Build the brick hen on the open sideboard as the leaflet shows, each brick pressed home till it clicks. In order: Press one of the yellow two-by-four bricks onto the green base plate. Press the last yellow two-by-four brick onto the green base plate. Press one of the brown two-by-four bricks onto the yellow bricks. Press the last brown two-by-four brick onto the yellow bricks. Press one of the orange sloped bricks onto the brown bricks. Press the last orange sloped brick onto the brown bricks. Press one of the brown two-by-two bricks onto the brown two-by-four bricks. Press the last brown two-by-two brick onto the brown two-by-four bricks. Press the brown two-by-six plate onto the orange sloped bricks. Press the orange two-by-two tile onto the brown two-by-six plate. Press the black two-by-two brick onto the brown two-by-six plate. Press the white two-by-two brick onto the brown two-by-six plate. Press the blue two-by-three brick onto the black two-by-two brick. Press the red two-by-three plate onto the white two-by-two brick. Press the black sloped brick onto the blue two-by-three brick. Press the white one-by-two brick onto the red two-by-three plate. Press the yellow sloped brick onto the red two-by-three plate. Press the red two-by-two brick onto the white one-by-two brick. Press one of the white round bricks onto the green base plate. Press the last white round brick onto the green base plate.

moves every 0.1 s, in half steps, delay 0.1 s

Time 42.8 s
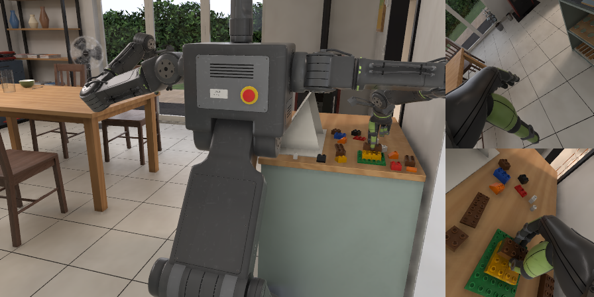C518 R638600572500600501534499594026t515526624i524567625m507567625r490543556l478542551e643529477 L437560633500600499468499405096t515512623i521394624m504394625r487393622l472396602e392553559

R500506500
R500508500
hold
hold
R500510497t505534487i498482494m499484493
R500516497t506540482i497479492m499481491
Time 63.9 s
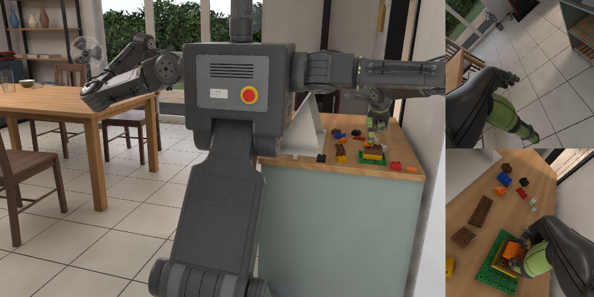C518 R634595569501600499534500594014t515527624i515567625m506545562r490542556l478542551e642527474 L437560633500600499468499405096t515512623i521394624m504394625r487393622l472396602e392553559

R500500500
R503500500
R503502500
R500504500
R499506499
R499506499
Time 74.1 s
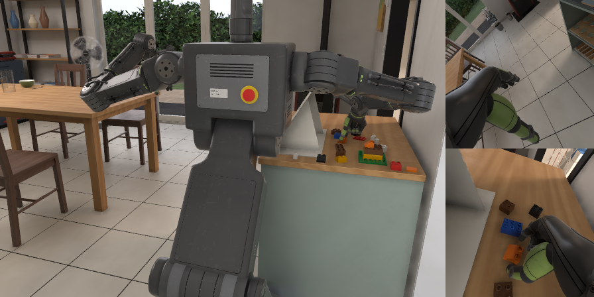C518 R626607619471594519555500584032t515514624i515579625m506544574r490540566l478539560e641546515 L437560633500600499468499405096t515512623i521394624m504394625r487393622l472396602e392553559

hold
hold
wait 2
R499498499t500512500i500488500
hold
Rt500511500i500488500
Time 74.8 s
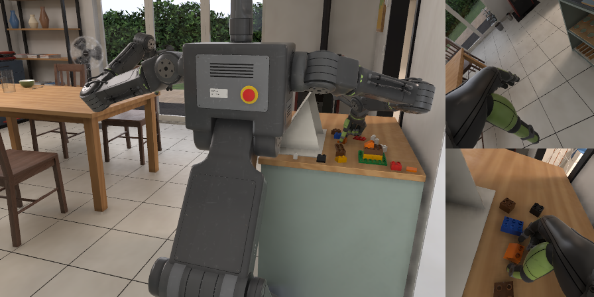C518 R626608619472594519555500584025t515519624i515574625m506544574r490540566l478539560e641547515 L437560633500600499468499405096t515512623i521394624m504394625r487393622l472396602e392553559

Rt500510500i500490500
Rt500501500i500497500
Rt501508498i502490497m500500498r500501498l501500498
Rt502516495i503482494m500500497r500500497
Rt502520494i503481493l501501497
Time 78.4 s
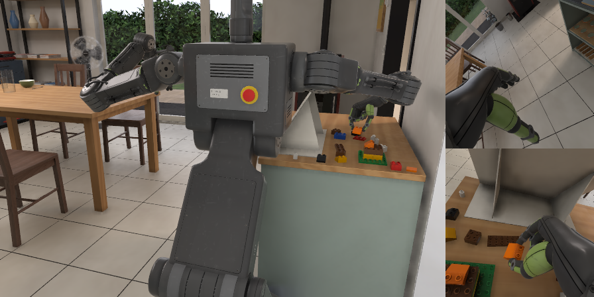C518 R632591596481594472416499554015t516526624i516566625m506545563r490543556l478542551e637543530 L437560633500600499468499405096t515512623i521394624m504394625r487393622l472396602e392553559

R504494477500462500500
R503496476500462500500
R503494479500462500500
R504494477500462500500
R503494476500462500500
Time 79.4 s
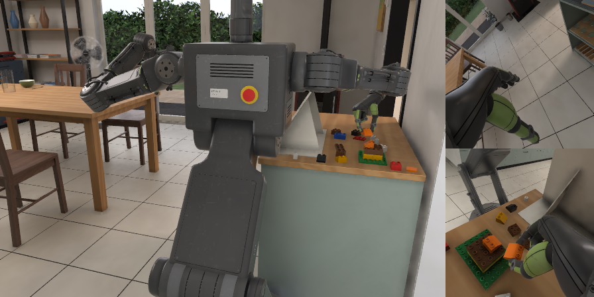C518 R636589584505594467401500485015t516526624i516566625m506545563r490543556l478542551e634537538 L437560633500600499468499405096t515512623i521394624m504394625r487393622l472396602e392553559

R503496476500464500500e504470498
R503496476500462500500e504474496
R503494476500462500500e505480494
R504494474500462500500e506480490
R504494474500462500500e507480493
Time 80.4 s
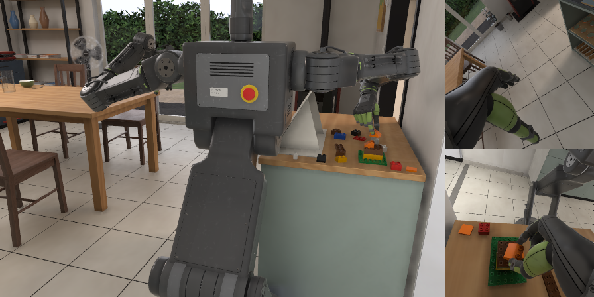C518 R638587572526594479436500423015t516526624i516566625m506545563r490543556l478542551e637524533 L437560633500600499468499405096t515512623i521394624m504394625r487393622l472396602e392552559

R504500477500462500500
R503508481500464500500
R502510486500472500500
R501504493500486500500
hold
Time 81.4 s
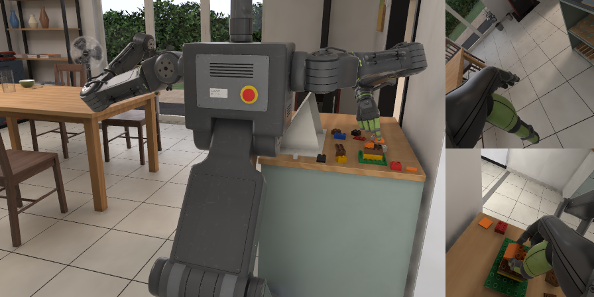C518 R640592567530595490467500406015t516526624i516566625m506545563r490543556l478542551e639522529 L437560633500600499468499405096t515512623i521394624m504394625r487393622l472396602e392553559

R499512499
R499508499
R500504497
Rt500521493
hold
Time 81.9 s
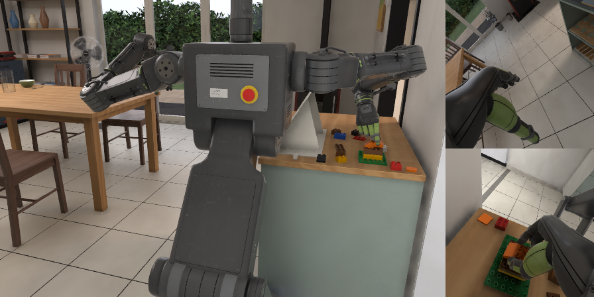C518 R640596567530595490467501406014t518527624i515567625m506545563r490543556l478542551e639523529 L437560633500600499468499405096t515512623i521394624m504394625r487393622l472396602e392553559

hold
R499498499500490500500
R497498500500482500500t500520494i504478493
R499498499500486500500
hold
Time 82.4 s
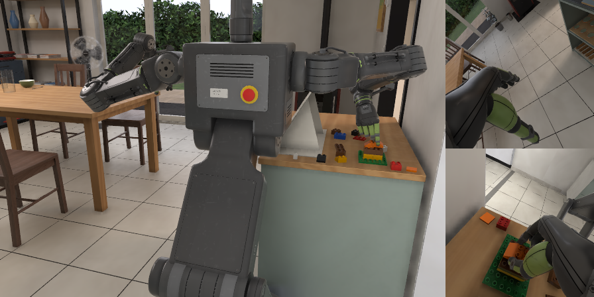C518 R640596568530595492473501404014t517527624i515567626m506545563r490543556l478542551e639523529 L437560633500600499468499405096t515512623i521394624m504394625r487393622l472396602e392553559

hold
hold
R500498500500508500500
R499498501500514500500
hold
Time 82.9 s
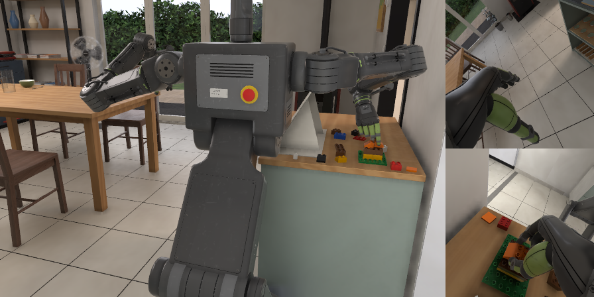C518 R640596568530595492473500404014t516527624i516567626m506545563r490543556l478542551e639523529 L437560633500600499468499405096t515512623i521394624m504394625r487393622l472396602e392553559

hold
R500500497
hold
R500502497
R500504497
R501506499
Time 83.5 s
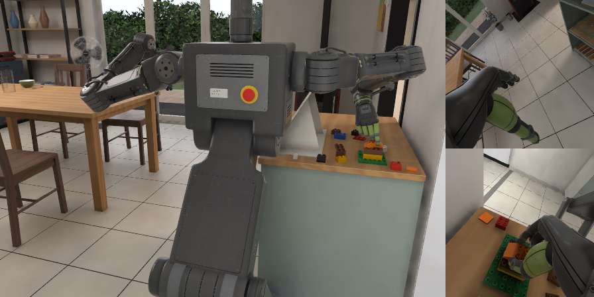C518 R640596568530595491469500405014t516527624i516567626m506545563r490543556l478542551e639524530 L437560633500600499468499405096t515512623i521394624m504394625r487393622l472396602e392553559

Re498498506
R501504499
hold
R501504499
hold
Rt501524492i503473490
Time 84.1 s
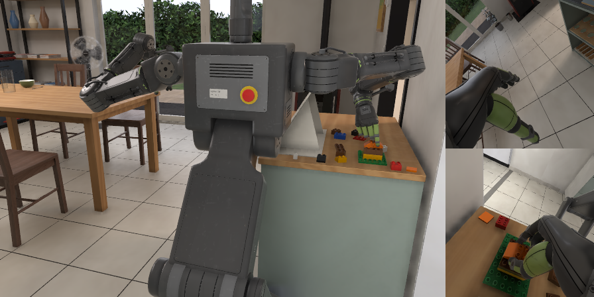C518 R640597568530595491469500405014t517527624i517567626m506545563r490543556l478542551e639523530 L437560633500600499468499405096t515512623i521394624m504394625r487393622l472396602e392553559

R500510497t502535486i505463483
R500514497t502536485i505462482
R500516497t503537484i506462481
R500516497
R498518496
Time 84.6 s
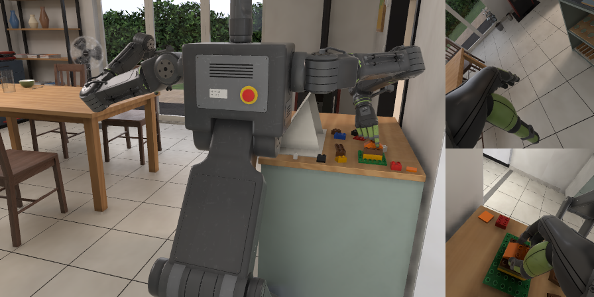C518 R640598568531595491469500405014t517527624i516566625m506545563r490543556l478542551e639524531 L436560633500600499468499405096t515512623i521394624m504394625r487393622l472396602e392553559

R498520496
hold
R500522497
R500522497500502503500
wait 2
R503498500t501521494i503480494
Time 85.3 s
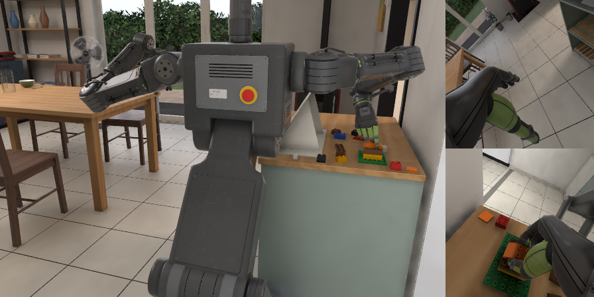C518 R639598568531595491469501405014t517526624i516565625m506545563r490543556l478542551e639524530 L436560632500600499468499405096t515512623i521394624m504394625r487393622l472396602e392553559

R503494500t500501500i500500501
Rt501498500i500502500
R500496500t501496500i500503500
R499494499t500489499i500509499m500499503r500499502l500499501
R500492497t499488500i500513500m500499506r501497503l501498505
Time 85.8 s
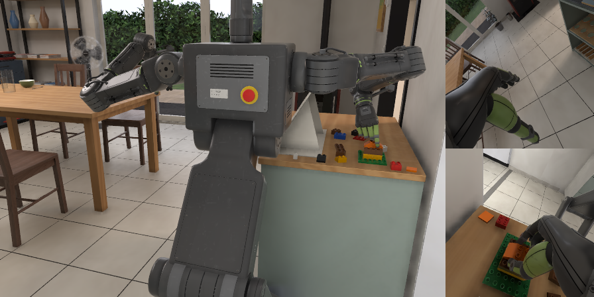C518 R640597568530595491469500405018t517523624i516569625m506545563r490543556l478542551e639524530 L437560633500600499468499405096t515512623i521394624m504394625r487393622l472396602e392553559

R500482497t498492500i499509500m500500507r500499505l500499503
R501470499t498498500i499503500m500500506r500499503l501498505
R496466502501510501500t499501500m500500506r500501505l500500503
R490468502502522504500r500499505
R488470505502530504500r500499505l500500502
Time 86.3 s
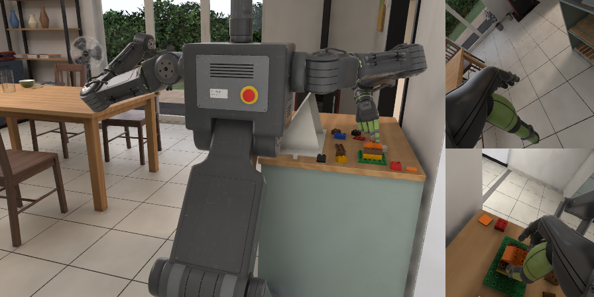C518 R639592568529595490466501406032t515514624i515579625m506544571r490541561l478540556e639522529 L437560633500600499468499405096t515512623i521394624m504394625r487393622l472396602e392553559

R486474506503534505500
R482478505503536505500
R482478505503536505500l501500501e501492496
R482480505503536505500
R479482505505536507500
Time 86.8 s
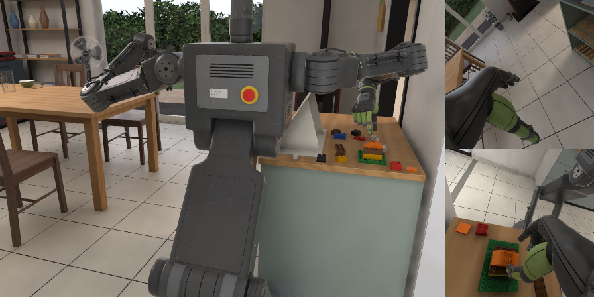C518 R635585570520597485439500421032t515514624i515579625m506544574r490540566l478540558e639521528 L437560633500600499468499405096t515512623i521394624m504394625r487393622l472396602e392553559

R476486506505536507500l500499501
R476488508504536504500
R475492507504536504500
R475494507506534505500
R475498507507536504500
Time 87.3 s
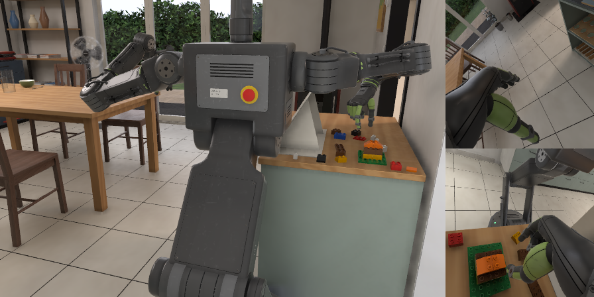C518 R628582572510598483416500446032t515514624i515579625m506544574r490540566l478539560e641521525 L437560633500600499468499405096t515512623i521394624m504394625r487393622l472396602e392553559

R475502507506536502500e507500477
R476506506506536502500e507498477
R476510506506534502500
R478514504507536501500
R478516504507536501500
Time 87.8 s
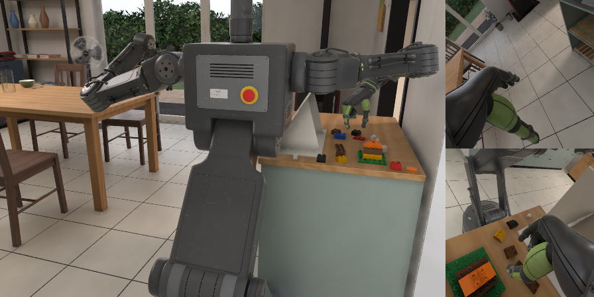C518 R621583575502599486403499477032t515514624i515579625m506544574r490540566l478539560e643522518 L437560633500600499468499405096t515512623i521394624m504394625r487393622l472396602e392553559

R482518503507536501500
R483520504507536501500
R485522502507536501500
R483522501508536499500
R483522501507536498500
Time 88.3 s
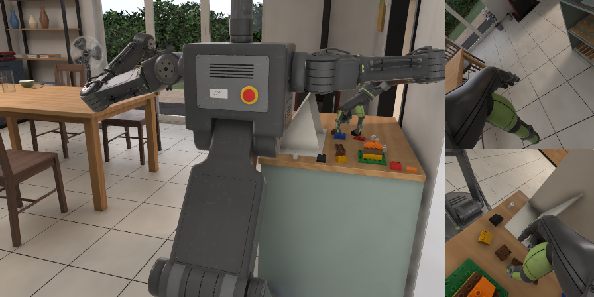C518 R615589576498600492401499512032t515514624i515579625m506544574r490540566l478539560e645525509 L437560633500600499468499405096t515512623i521394624m504394625r487393622l472396602e392553559

R486524501507536498500
R489526501507534498500e501504466
R493524499507532498500e500500470
R496514499504520498500
hold
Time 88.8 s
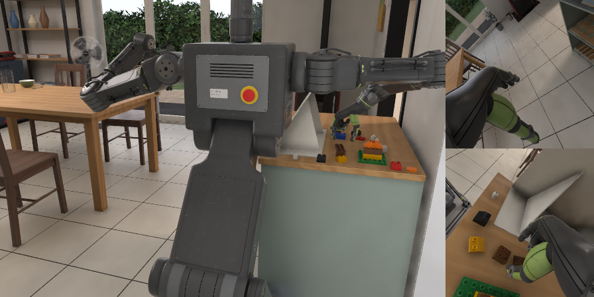C518 R612596577499600499410499543032t515514624i515579625m506544574r490540566l478539560e646526499 L437560633500600499468499405096t515512623i521394624m504394625r487393622l472396602e392553559

R500498500
R500498500500500500500
hold
R500502497
R500524497
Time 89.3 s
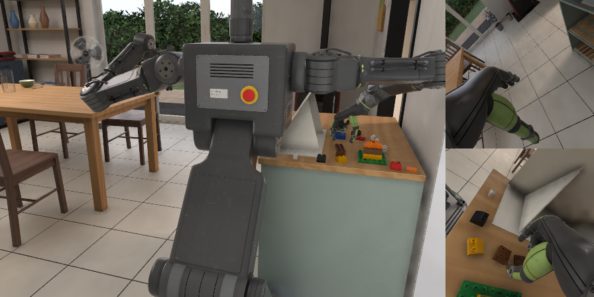C518 R612596577499600500411499546032t515514624i515579625m506544574r490540566l478539560e646526499 L437560633500600499468499405096t515512623i521394624m504394625r487393622l472396602e392553559

R501548496501500499500
R501554496
R500542497
R500522497
hold
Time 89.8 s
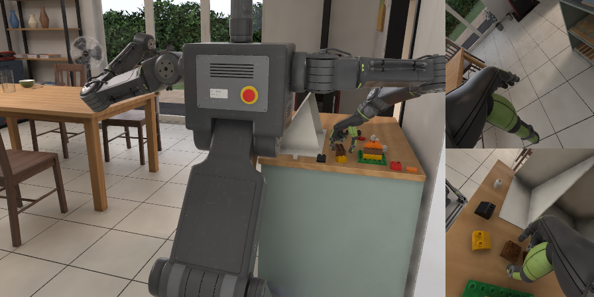C518 R612607577499600500411499546032t515514624i515579625m506544574r490540566l478539560e646529501 L437560633500600499468499405096t515512623i521394624m504394625r487393622l472396602e392553559

hold
hold
hold
Rt500506500i500494500
Rt500512500i500488500
Rt500512500i500488500
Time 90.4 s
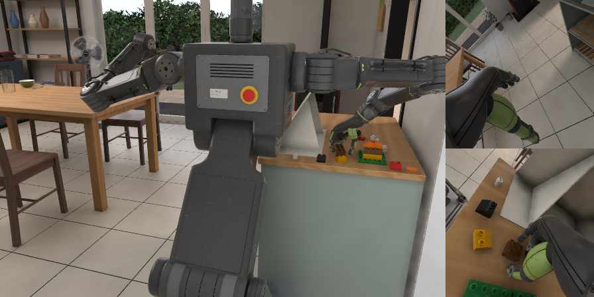C518 R612608577500600500411499546028t515517624i515576625m506544574r490540566l478539560e646529501 L437560633500600499468499405096t515512623i521394624m504394625r487393622l472396602e392553559

Rt500510500i501488500
Rt500509500i500495500
Rt500505499i501493498r500500499l501500499
Rt501513496i502485495m500500497r500500497l501500497
Rt502519493i504478492
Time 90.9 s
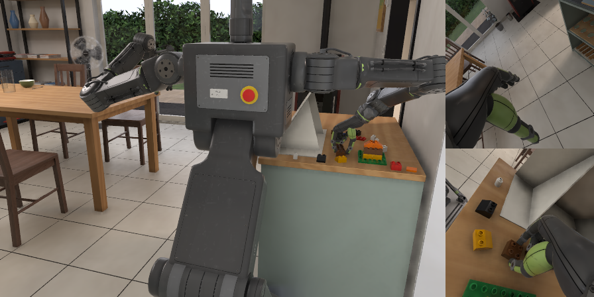C518 R612608577500600500411499546016t515525625i515568626m506544574r490540566l479539559e646529501 L437560633500600499468499405096t515512623i521394624m504394625r487393622l472396602e392553559

Ri503480494m500500497r500500497
Rt502522493i503479493m500500497r500500497l501501497
Rt502522494m500500497
Rt502521494m500500497r500500497
Rm500500497r500500497l500500498
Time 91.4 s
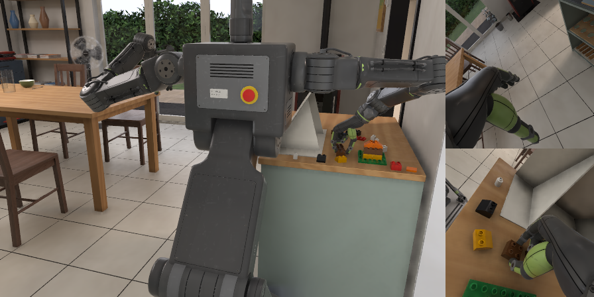C518 R612608577500600500411499546014t515526624i515566625m507544569r490540561l479540555e646529501 L437560633500600499468499405096t515512623i521394624m504394625r487393622l472396602e392553559

R500496500
R500474500m500500497r500501497l500500498
R501448499
R512430489500494500500m500500497l500501498
R529424480499490499500
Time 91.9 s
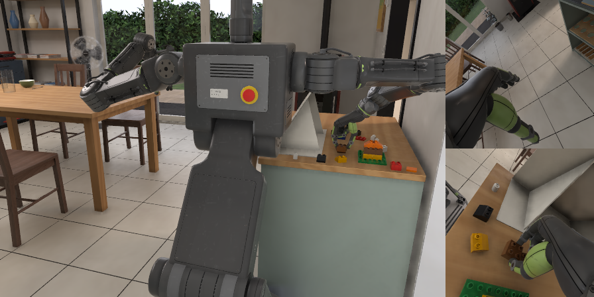C518 R612601577500600500411499545014t515526624i515566625m507544565r490540557l479540552e646528499 L437560633500600499468499405096t515512623i521394624m504394625r487393622l472396602e392553559

R550438467499488499500m500501498r499501499l500501499
R567458458500488500500
R572474455500488500500
R568482456500488500500r500502499l500501500
R553494467500490500500
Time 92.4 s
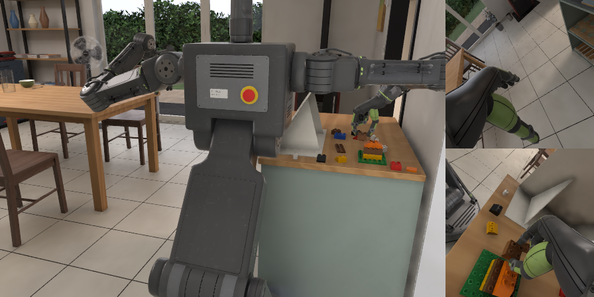C518 R628588567500600501406500535015t515526624i515566625m507545562r490541556l478541551e645526489 L437560633500600499468499405096t515512623i521394624m504394625r487393622l472396602e392553559

R537506477
R519506488499498499500
hold
hold
hold
hold
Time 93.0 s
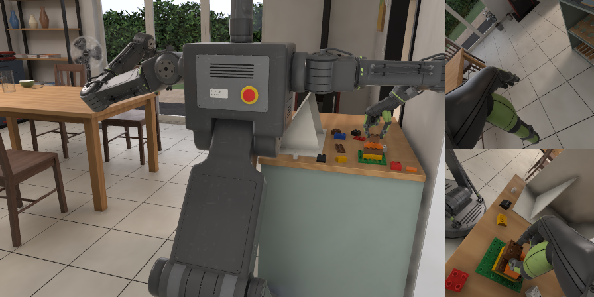C518 R635589563501600500405501532015t515526624i515566625m507545562r490543556l478542551e645527487 L437560633500600499468499405096t515512623i521394624m504394625r487393622l472396602e392553559

hold
R499498501
hold
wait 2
R501514496499500501500
R502528491500500503500
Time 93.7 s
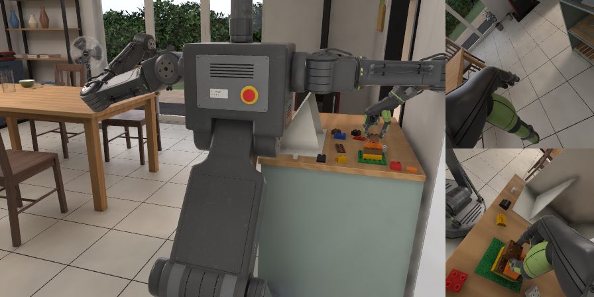C518 R635589563501600500405501532015t515526624i515566625m507545562r490543556l478542551e645527487 L437560633500600499468499405096t515512623i521394624m504394625r487393622l472396602e392553559

R501526496500500503500
R501516501e501494508 Le500500500
R500510503
R500506500
R500506497
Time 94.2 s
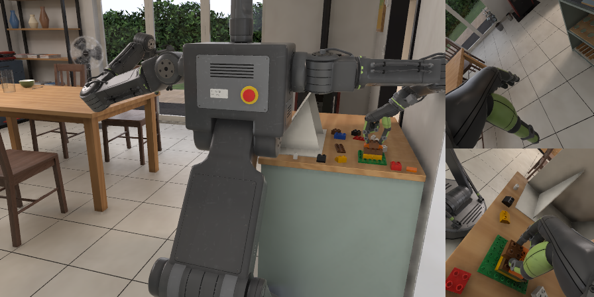C518 R635594563499600500405499532015t515526624i515566625m507545562r490543556l478542551e645527489 L437560633500600499468499405096t515512623i521394624m504394625r487393622l472396602e392553559

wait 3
R500498500
hold
R500500500
R500504500
R499504499
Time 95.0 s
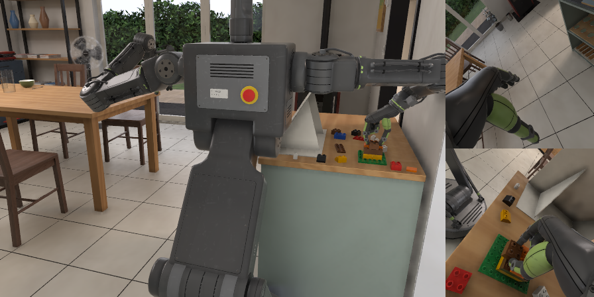C518 R635595563499600500405499532015t515526624i515566625m507545562r490543556l478542551e645527489 L437560633500600499468499405096t515512623i521394624m504394625r487393622l472396602e392553559

R499504499
R499504499
R500504500
R500504500
hold
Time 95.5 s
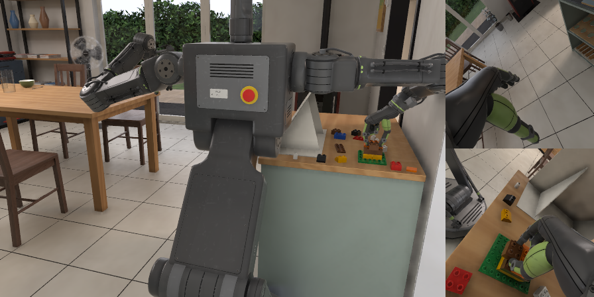C518 R635596563499600500405499532015t515525624i515566625m507545562r490543556l478542551e645527489 L437560633500600499468499405096t515512623i521394624m504394625r487393622l472396602e392553559

hold
hold
R499506499t503527491i505473490
R499510499t503529490i505472489
R497512497i503471489
